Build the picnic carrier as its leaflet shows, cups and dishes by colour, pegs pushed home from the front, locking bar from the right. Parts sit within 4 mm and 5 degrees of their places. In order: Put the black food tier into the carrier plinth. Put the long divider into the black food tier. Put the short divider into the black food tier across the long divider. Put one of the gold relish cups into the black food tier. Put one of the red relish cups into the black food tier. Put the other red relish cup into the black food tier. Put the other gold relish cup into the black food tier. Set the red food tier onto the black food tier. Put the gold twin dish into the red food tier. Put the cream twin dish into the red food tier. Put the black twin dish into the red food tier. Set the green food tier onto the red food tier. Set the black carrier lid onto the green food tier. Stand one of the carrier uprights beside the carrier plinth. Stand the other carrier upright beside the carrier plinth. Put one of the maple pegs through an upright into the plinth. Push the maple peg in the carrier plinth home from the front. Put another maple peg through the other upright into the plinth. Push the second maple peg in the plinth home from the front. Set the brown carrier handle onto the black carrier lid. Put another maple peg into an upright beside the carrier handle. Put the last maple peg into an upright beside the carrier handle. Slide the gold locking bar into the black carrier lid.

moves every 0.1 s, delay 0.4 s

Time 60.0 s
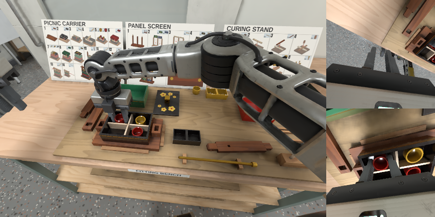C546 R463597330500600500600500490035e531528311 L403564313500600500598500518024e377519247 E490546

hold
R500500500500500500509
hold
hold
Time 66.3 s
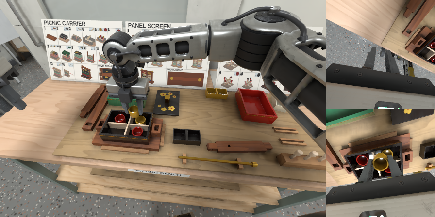C546 R472586325500600500599500489036e540521314 L403563313500600500598500518024e377519247 E490546

R498500498
hold
hold
R501505500
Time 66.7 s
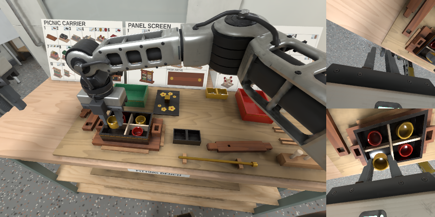C546 R461586317500600500599500489036e533522311 L403563313500600500598500518024e377519247 E490546

R501511501
R500517501
R500520500
R500519500
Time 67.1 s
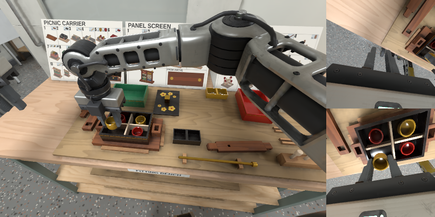C546 R461586317500600500599500489036e533522312 L403563313500600500598500518024e377519247 E490546

R500514500
R500510500
R500506500
R500504500
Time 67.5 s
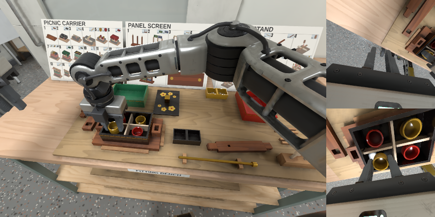C546 R462593317500600500599500489036e532525312 L403563313500600500598500518024e377519247 E490546

R500503500
hold
hold
R500501500500500500510
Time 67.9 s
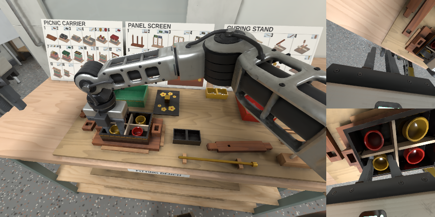C546 R462598317500600500599500489036e532528311 L403563313500600500598500518024e377519247 E490546

R500501500500500500508
hold
hold
R500496500
R500490500
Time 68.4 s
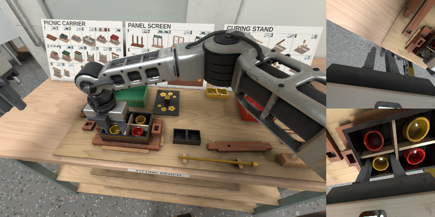C546 R462598317500600500599500489045e532528311 L403563313500600500598500518024e377519247 E490546

R500480501
R501468501
R513467504
R533476510
R548487515
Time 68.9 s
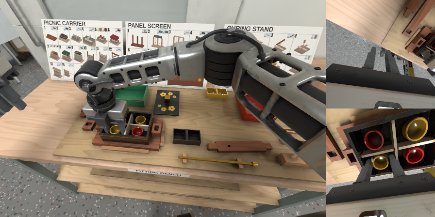C546 R462595317500600500599500489044e532526312 L403563313500600500598500518024e377519247 E490546

R555496517500501500500e553491506
R557502518500501499480
R557504518499501499500
R557503518
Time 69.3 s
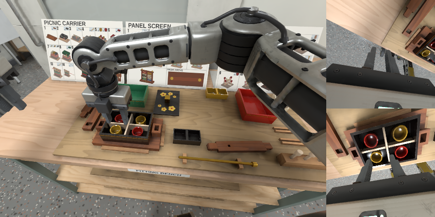C546 R468584319500600500599500489044e540520313 L403563313500600500598500518024e377519247 E490546

R557503518500501500500
R557503518
R556503518500501499500
R556503518
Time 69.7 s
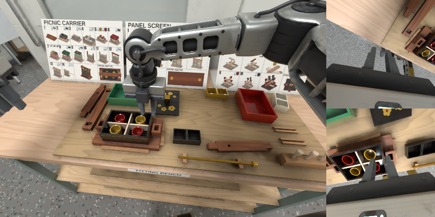C546 R493583327500600500599500488024e563518314 L403563313500600500598500518024e377519247 E490546

R557503518500501499500e538501481
R557503518500501500500e536501479
R556503518500501500500e532503479
R556503518e527503480
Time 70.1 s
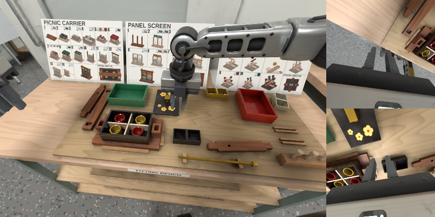C546 R518584335500600500599500487024e585520309 L403563313500600500598500518024e377519247 E490546

R557503518500501499500
R557503519
R557503518500501500500
R553503517500501500500
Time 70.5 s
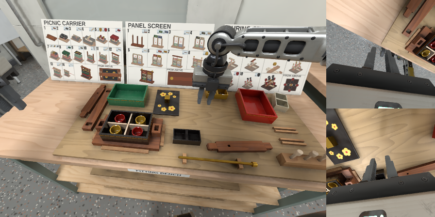C546 R543586342500600500599500485024e601521300 L403563313500600500598500518024e377520247 E490546

R548502515500501499500
R537502512
R524501508
R513500504501501500500
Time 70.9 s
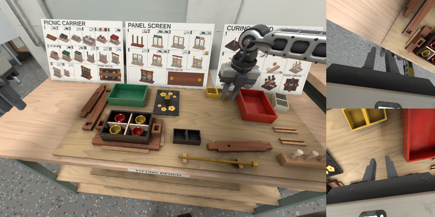C546 R568587350500600499599500484024e610523292 L403563313500600500598500518024e377519247 E490546

R505500502
hold
hold
hold
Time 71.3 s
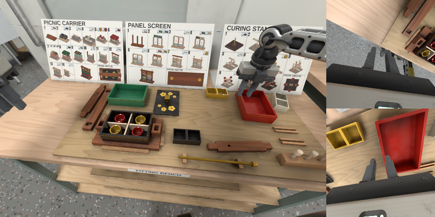C546 R585588355500600499599500483024e612524290 L403563313500600500598500518024e377519247 E490546

R499505499
R499512499
R500520499
R500524499e498504502
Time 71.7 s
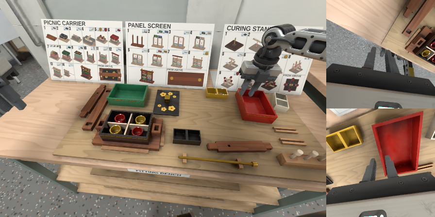C546 R587588356500600500598500482024e613524289 L403563313500600500598500518024e377519247 E490546

R500519499
R500512500
R501507500
R500503500500500500476
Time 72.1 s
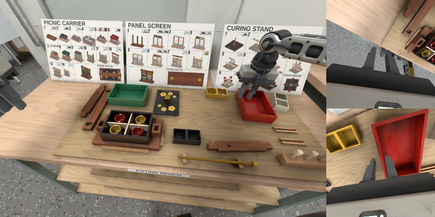C546 R586594356500600500598500482024e612526290 L403563313500600500598500518024e377519247 E490546

hold
R500500500
hold
R500499500
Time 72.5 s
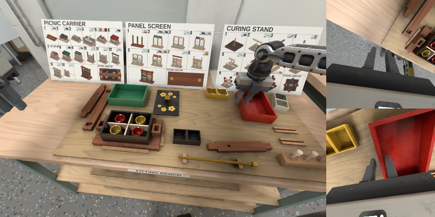C546 R586600355500600500598500482024e612527290 L403564313500600500598500517024e377520247 E490546

R500493500
R498485500
R487478498500505500500
R472473495500511499500
R457475492500516499500
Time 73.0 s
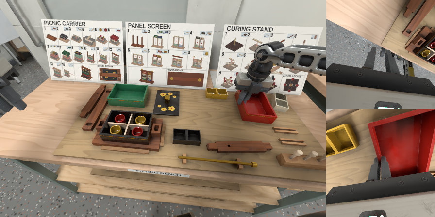C546 R586599355500600500598500482005e612527290 L403564313500600500598500518024e377520247 E490546

R447480490500520500500
R442483489500523500500e482490517
R441485489500523500500e478489519
R440489489500523500500e473490521
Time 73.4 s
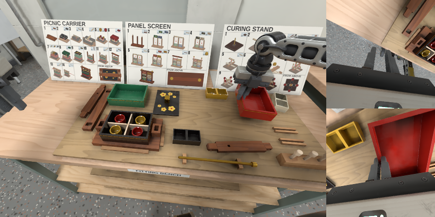C546 R578590354501600500596500471005e611524292 L403564313500600500598500518024e377520247 E490546

R440493489500523500500e470493521
R440496489500523500500e465494522
R440498489500523501500e462495521
R439500488500523501500
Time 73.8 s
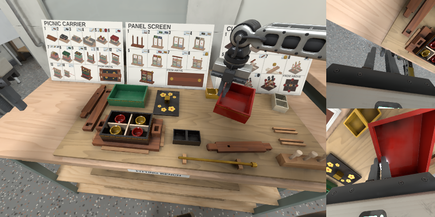C546 R552583349501600500581500441005e601520300 L403564313500600500598500518024e377520247 E490546

R439500488500523500500
R440500489500523500500
R440500489500523500500
R440500489500523500500
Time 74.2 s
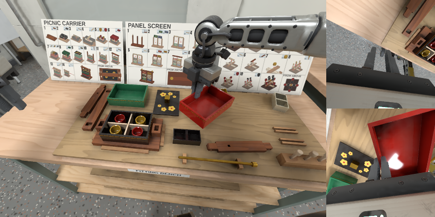C546 R526581345500600500556500417005e585517309 L403563313500600500598500518024e377519247 E490546

R441499489500523500500
R446499490500521501500
R453500491500518501500
R467500494500512500500
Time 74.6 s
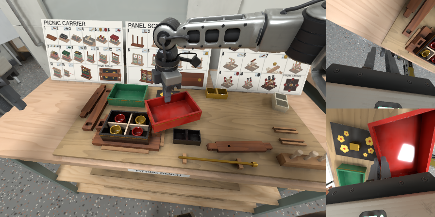C546 R499581340501600500524500403005e562517314 L403563313500600500598500518024e377519247 E490546

R480499496500507500500e480497496
R491499498
R498499500500501500500
hold
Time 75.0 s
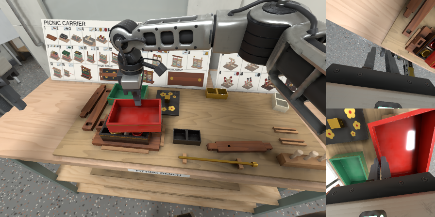C546 R478581336500600500497500400005e546518314 L403563313500600500598500518024e377519247 E490546

hold
R500504501500500501500
R501509501
R501509501
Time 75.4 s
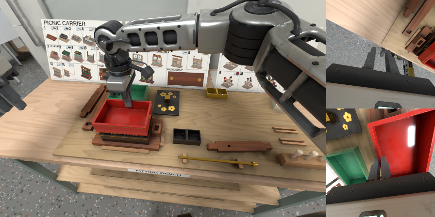C546 R473581335501600500490500401005e541517313 L403563313500600500598500518024e377519247 E490546

R500506501
R500505500
hold
R500501499
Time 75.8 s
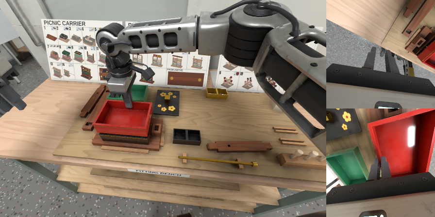C546 R473583335500600500490500401005e541518313 L403563313500600500598500518024e377519247 E490546

R500501500
hold
hold
R500501500500500500519
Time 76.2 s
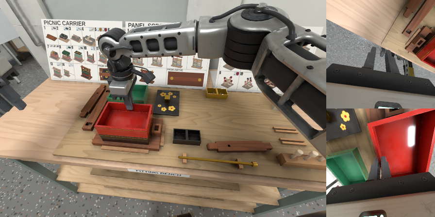C546 R473585335500600500490500401005e541520313 L403563313500600500598500518024e377519247 E490546

hold
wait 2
R500497500
R500491500
R501479500
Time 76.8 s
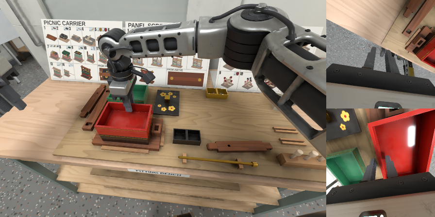C546 R473586335500600500490500401024e541520313 L403563313500600500598500518024e377519247 E490546

R501465500500499500500
R512464505500494500500
R531476514500485500500
R545491520500479500500
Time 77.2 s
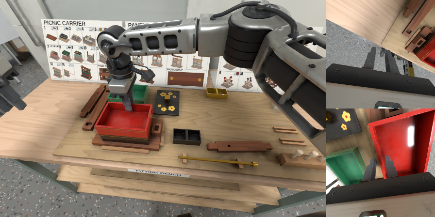C546 R473583335500600500490500401024e541519313 L403563313500600500598500518024e377519247 E490546

R551505523500476500500
R552513523500474500500
R553515523500474500500
R554515523500474499500
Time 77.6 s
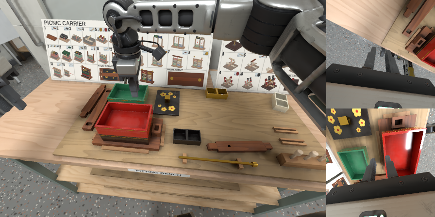C546 R482570339500600500505500400024e547513313 L403563313500600500598500518024e377519247 E490546

R553515523500474499500
R553515523500474500500
R553515524500475500500e529508492
R553515523500474500500e525507492
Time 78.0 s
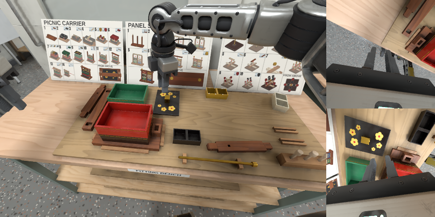C546 R505575349499600500542500409024e566516314 L403563313500600500598500518024e377519247 E490546

R552514523500474499500e521508492
R552514523501474499500e517509494
R552515524501474500500e513509495
R550514522500475500500
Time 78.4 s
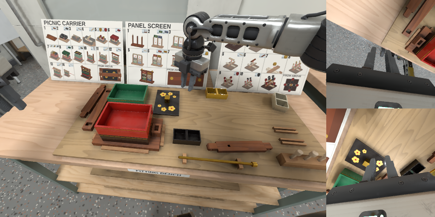C546 R529582360499600500573500432024e580521311 L403563313500600500598500518024e377520247 E490546

R545512519500478499500
R534508515501483500500
R522506510501488500500
R512503506500493499500
